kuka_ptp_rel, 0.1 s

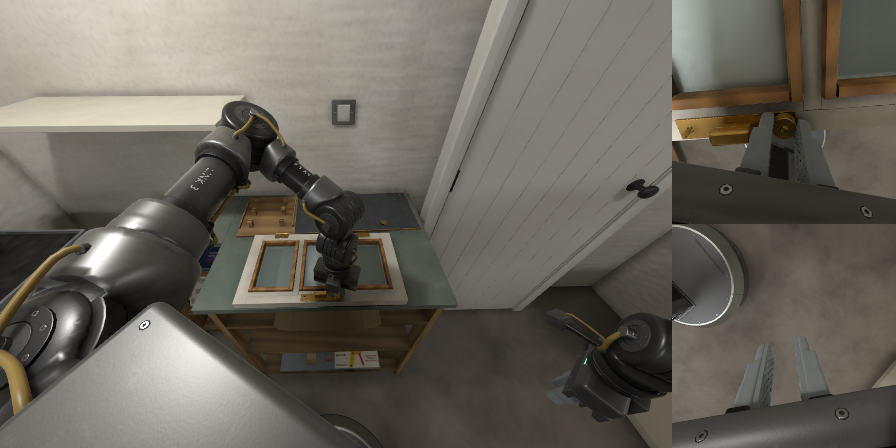R joints 106 42 -117 131 -70 -1 109, 405 -280 111, 0 0 -100, 92 -39 0, 22. L joints 99 25 -123 123 -61 -8 -164, 414 196 47, 0 0 -100, 21 -98 0, 21. Torso joints 801. Base. Head 29 43. Camera 123 40 622, 64 35 -68, 48 -88 0

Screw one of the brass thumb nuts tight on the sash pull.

L: GRIP(35.7)
